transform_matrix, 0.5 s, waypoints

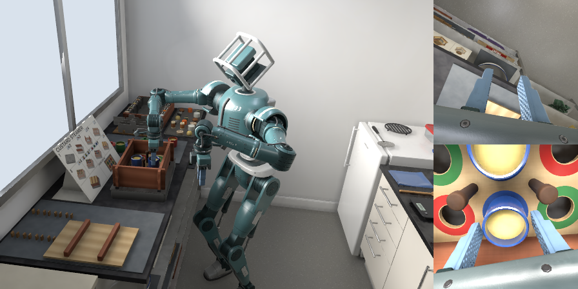R 428 -177 935, 1 -1 -100, -45 -89 0, 65. L 448 302 1087, 0 0 -100, 37 93 0, 34. Base. Camera 1108 1330 1838, -52 -73 -44, -83 55 6
right matrix: 0.893 -0.450 0.010 0.428 -0.450 -0.893 -0.007 -0.177 0.012 0.002 -1.000 0.935; gripper: 0.065
left matrix: -0.929 0.371 -0.003 0.448 0.371 0.929 0.000 0.302 0.003 -0.002 -1.000 1.087; gripper: 0.034
base: 0.000 0.000 0.000

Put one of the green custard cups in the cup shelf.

right matrix: 0.892 -0.450 0.047 0.431 -0.450 -0.893 -0.024 -0.223 0.052 0.000 -0.999 1.004; gripper: 0.073
left matrix: -0.929 0.370 -0.003 0.448 0.370 0.929 -0.001 0.302 0.002 -0.002 -1.000 1.087
